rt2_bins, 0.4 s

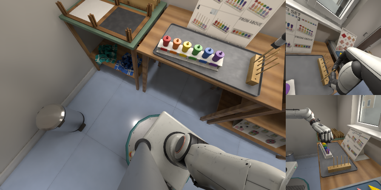R 593 -22 235, 9 -6 -99, 84 -54 11, 0, tips 25 55 154, 26 78 157, 9 63 96, -14 58 85, -30 57 77. Base. Camera -16 192 550, 28 23 -93, 63 -78 0

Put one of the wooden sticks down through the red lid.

0 114 199 133 128 128 131 255 128 128 128 128 128 128 128 128 128 128 128 128 128 128 128 128 128 128
